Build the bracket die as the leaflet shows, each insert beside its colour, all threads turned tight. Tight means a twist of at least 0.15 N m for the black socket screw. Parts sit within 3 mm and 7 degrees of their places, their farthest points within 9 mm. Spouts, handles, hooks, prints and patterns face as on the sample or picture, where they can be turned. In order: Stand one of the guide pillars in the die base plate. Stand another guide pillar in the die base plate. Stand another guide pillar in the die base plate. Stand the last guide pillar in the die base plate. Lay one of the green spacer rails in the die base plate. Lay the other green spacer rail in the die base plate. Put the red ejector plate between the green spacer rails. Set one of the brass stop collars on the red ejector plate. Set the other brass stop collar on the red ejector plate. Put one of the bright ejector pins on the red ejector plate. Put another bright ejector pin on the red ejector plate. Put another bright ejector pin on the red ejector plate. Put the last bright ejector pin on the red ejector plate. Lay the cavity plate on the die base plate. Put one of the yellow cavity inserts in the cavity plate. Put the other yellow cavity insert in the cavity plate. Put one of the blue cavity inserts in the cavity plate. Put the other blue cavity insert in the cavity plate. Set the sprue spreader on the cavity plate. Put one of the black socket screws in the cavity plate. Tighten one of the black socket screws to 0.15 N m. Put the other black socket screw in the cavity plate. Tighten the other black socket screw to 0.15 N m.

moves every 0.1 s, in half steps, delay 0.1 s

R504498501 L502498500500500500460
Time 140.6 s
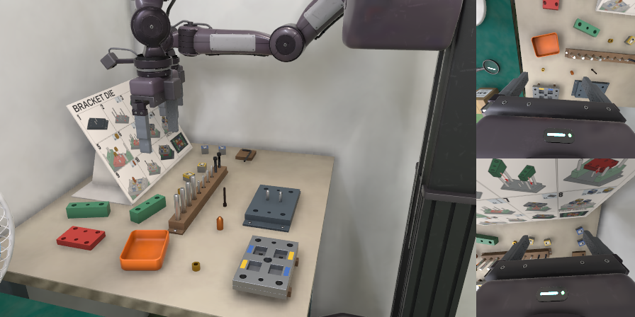C523 R446591554500600500528500596110e534537529 L460573435500600500527500596110e487475373

L505504509500506500460
L509514523500516500460
L514530546500534500500
L517544571500550502500
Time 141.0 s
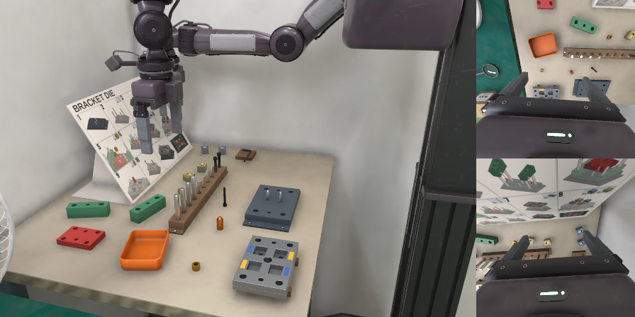C523 R446591553501600500528500596110e534537529 L461575439501600500536500593106e486476375

L521554585500560502460
L523558590500562500460e475524598
L523558590500562500460e481524600
L523558588502562500472e489526601
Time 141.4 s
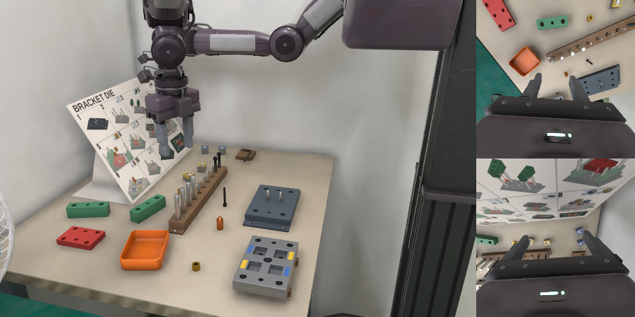C523 R446591554501600500528500596110e534537529 L465588457501600499573500568048e480481392

L524560582502562502500
L521562575502562502500
L515556554500544500500
L508544529500518500500
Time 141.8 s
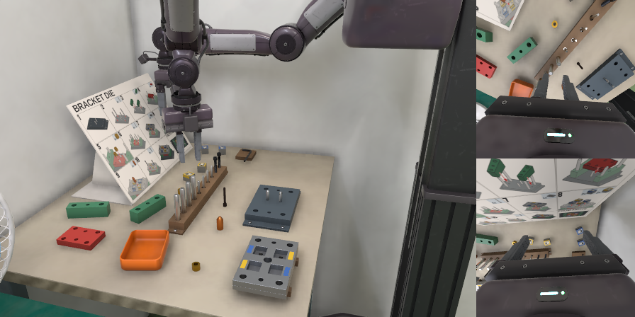C523 R446591554500600500528500596110e534537529 L469601475500600500596500528027e480487414

L505526509
L502510500
hold
hold
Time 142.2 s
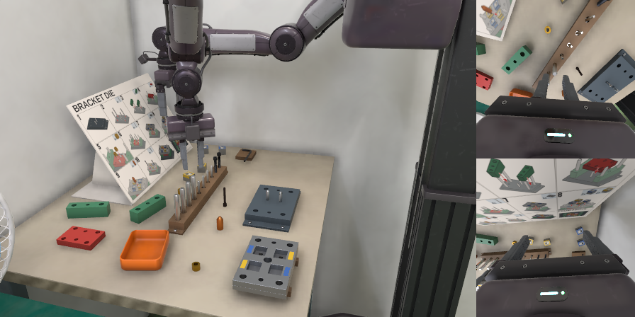C523 R446591554501600500528500596110e534537529 L469607478500600500597500524027e481492419

hold
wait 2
L502496496
hold
hold
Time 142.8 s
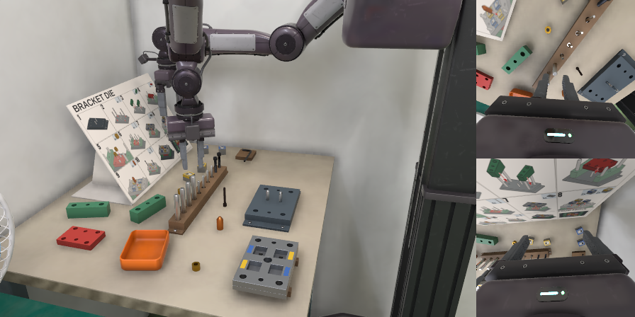C523 R446591554501600500528500596110e534537529 L469606478500600500597500524027e481492419

L502500498
L502510496
L502522496
L502534496
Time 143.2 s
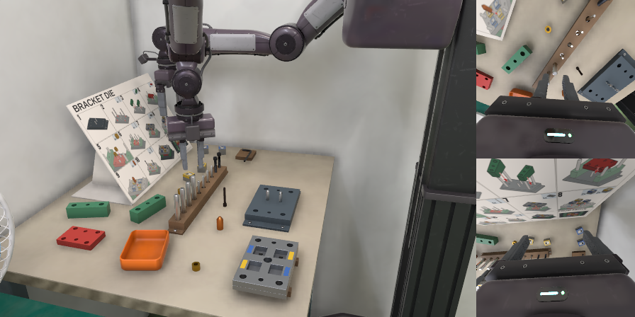C523 R446591554500600500528500596110e534537529 L469607477500600500597500525027e481492419

L502540498
L502534498
L502526498502500500472e504514513
L502516498e502510512
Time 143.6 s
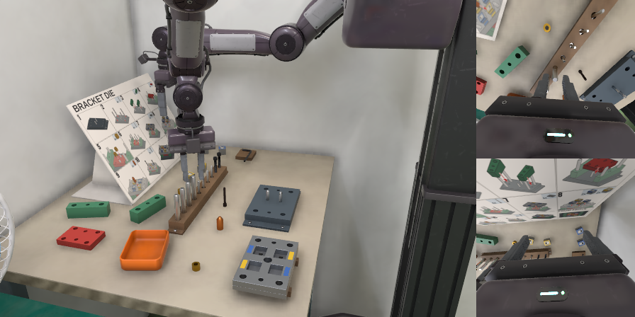C523 R446591554501600500528500596110e534537529 L469615477500600500597500525027e482498421

L502506498
hold
hold
hold
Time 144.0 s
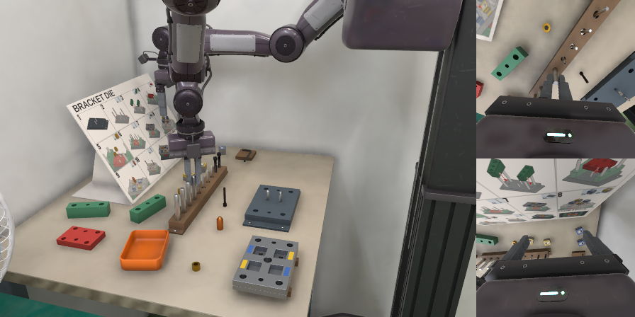C523 R446591554500600500528500596110e534537529 L469618477500600501597500525011e482499422

L502500498
L502496498
L502484498
L502464498
L504436499
L510416499
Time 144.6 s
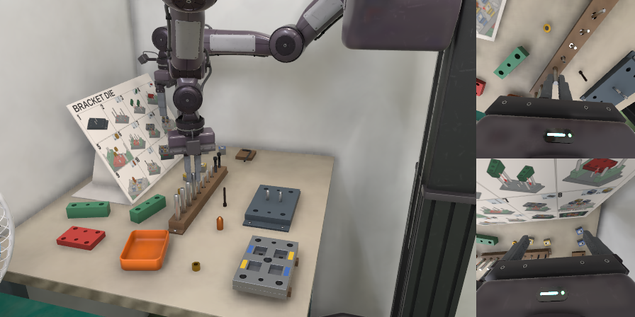C523 R446591554501600500528500596110e534537529 L469614477500600500597500525011e481496421

L526424505e495452491
L545448512
L568480521
L587508525
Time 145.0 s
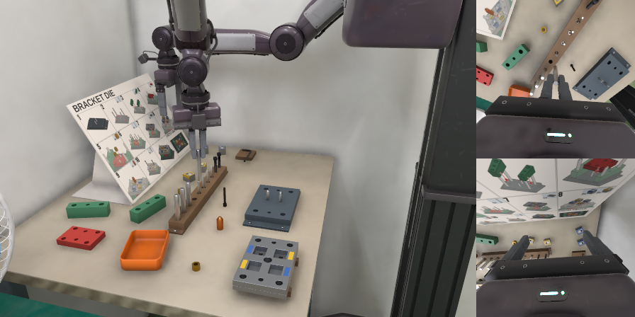C523 R446591554501600500528500596110e534536529 L475599479500600501597500525011e480487418

L597518529
L597520529e512526544
L597520531e516528548
L597520529e520528551
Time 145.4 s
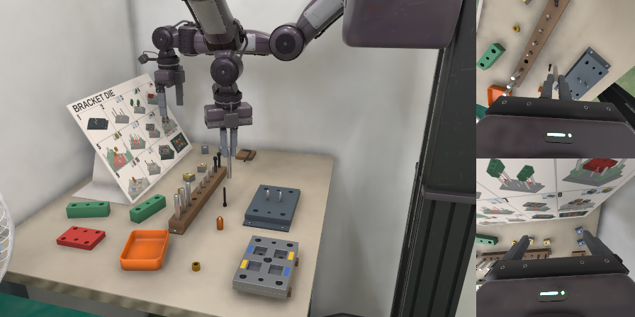C523 R446591554501600500528500596110e534537529 L494602485500600500597500525011e482491425

L591524526
L578528522
L551532513
L526530505
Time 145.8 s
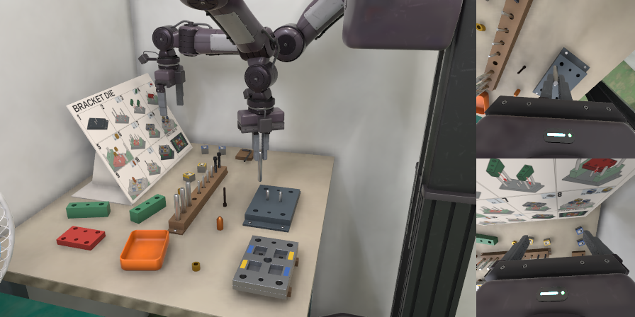C523 R446591554500600500528500596110e534537529 L514608492500600500597500525011e487499436

L508518499
hold
hold
hold
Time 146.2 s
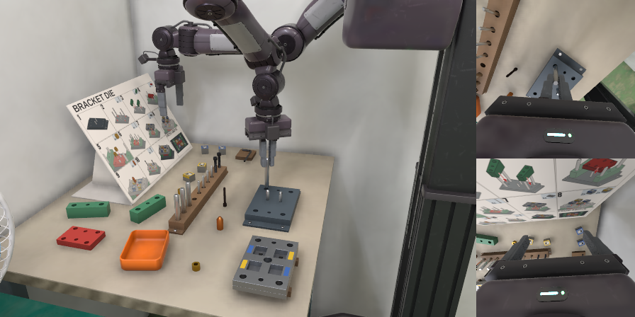C523 R446591554501600500528500596110e533537529 L517612493500600500597500525011e489502437

L502500498
L500502498
L500502498
L500502498
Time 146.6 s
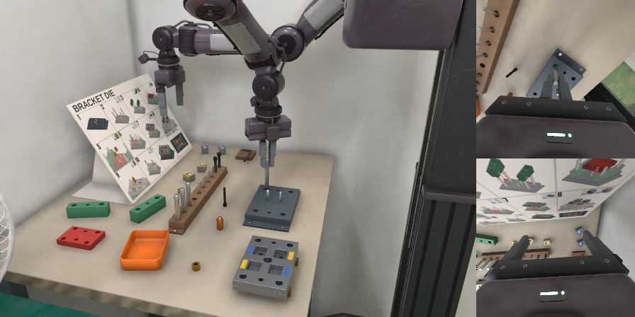C523 R446591554500600500528500596110e534537529 L517613493500600500597500525011e489502438

L500504498
L500504498
L502506498
L502508498
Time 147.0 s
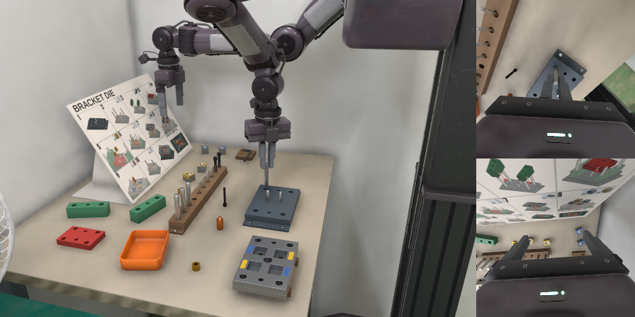C523 R446591554501600500528500596110e534537529 L517614493500600500597500525011e489503438

L502512496
L502520498
L500526498
L501532496
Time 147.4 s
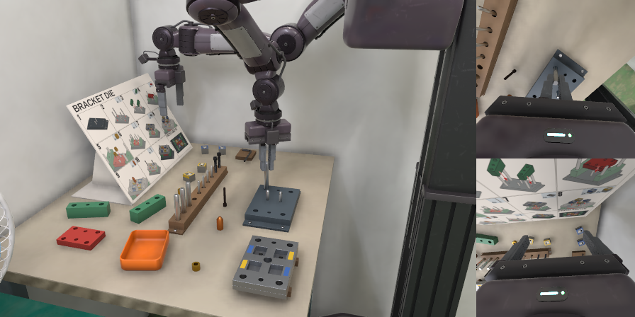C523 R446591554500600500528500596110e533537529 L517616493500600501597500525011e489504438

L503532494
L503530492
hold
L503516492498500500500
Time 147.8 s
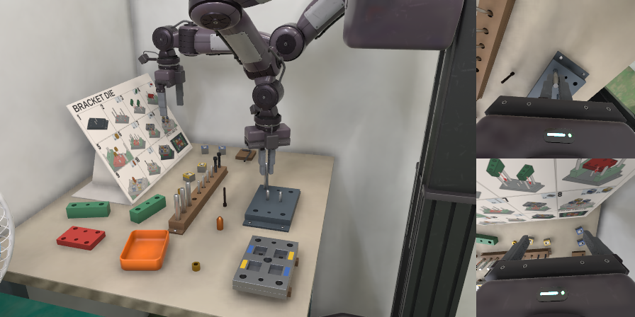C523 R446591554500600500528500596110e533537529 L516619493500600501597500525011e490506438

L503506492e503516494
L503498492e500516488
L503496492
hold
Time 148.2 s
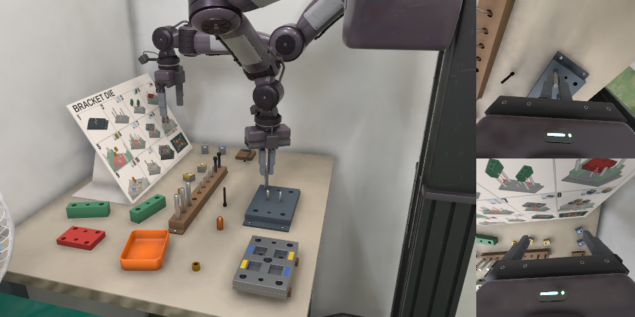C523 R446591554501600500528500596110e533537529 L516619493499600501597500524011e490508437

hold
hold
L503504494
R502498496 L503510494
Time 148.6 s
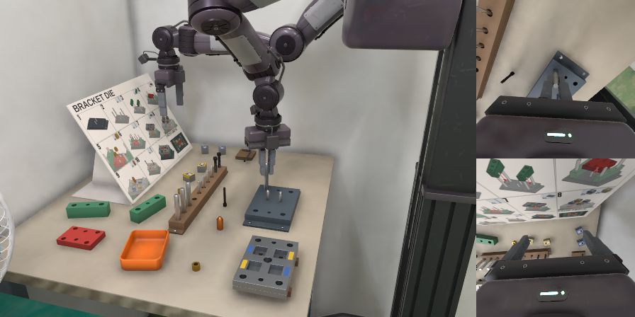C523 R446591554500600500528500596110e534537529 L517619493499600501597500525011e490508437

L503518494
L503526494
L503534494
L501534492
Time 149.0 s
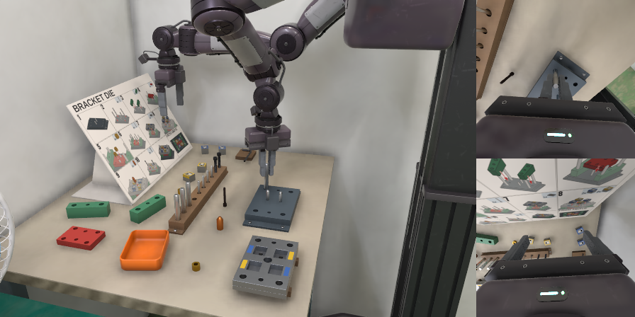C523 R446591554500600500528500596110e533537529 L517620493499600501597501525011e491509437

L503528492
L503520492
L503510492
L503500492
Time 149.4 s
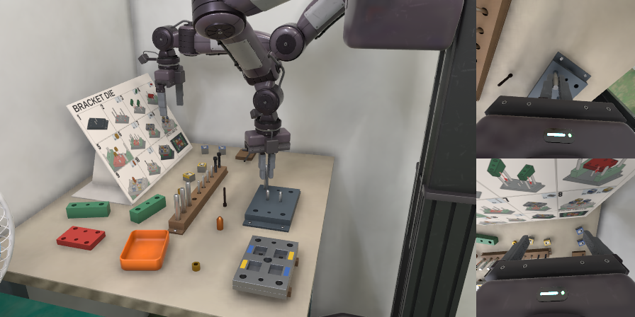C523 R446591554500600500528500596110e533537529 L516622493499600501597501524011e491510437

hold
L503498492
hold
hold
L503506492
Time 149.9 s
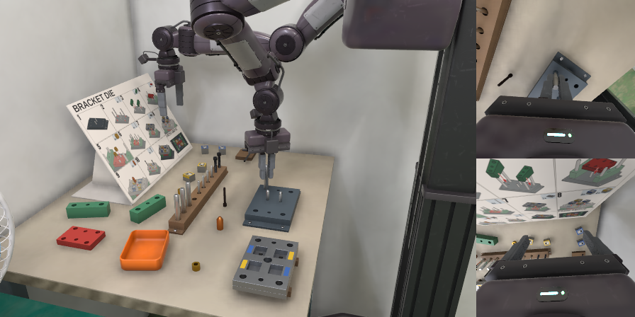C523 R446591554500600500528500596110e534537529 L516622493499600501597500525011e491510437

L503514492
L503522492
L503528492
L503530492
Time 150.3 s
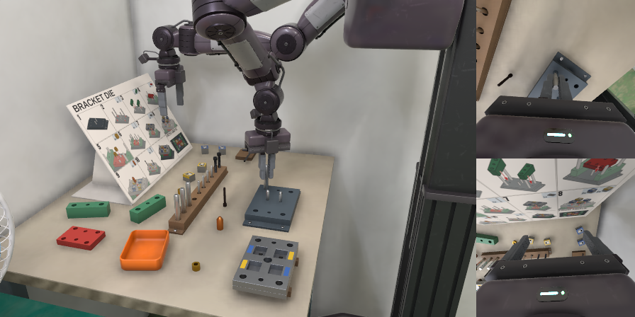C523 R446591553500600500528500596110e533537529 L516622493499600501597501525011e491511437

L503524492
L503512492
L503502492
L503500492
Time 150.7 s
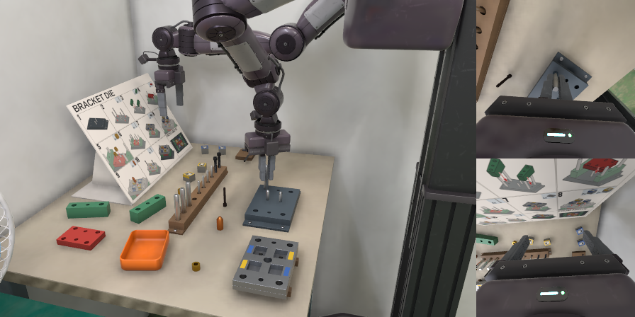C523 R446591554501600500528500596110e533537529 L516623493499600501597501525011e492511437

hold
hold
L503498490
L504498488498500500513
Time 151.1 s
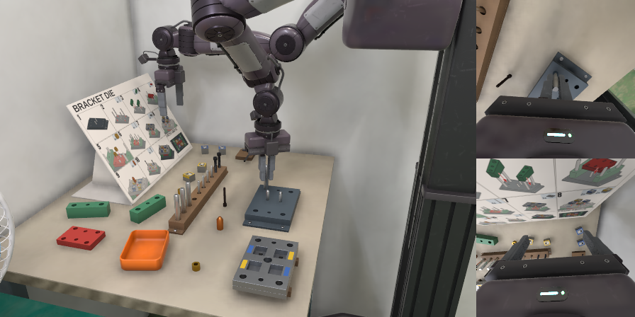C523 R446591554500600500528500596110e534537529 L516623493499600501597500525011e491511437

hold
L504498488
hold
hold
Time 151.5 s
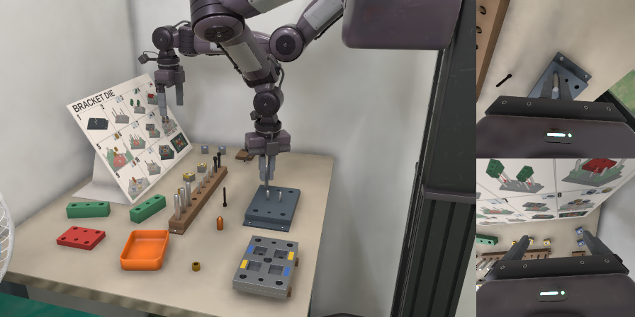C523 R446591554501600500528500596110e534537529 L517623493499600501597501524016e491511436

hold
hold
hold
L500498498
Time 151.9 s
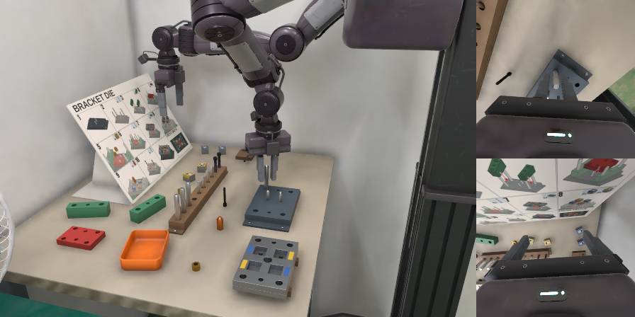C523 R446591554501600500528500596110e533537529 L517623492500600500597500525024e491511436

hold
L502494496
L502480496e494486499
L500460498e488472498
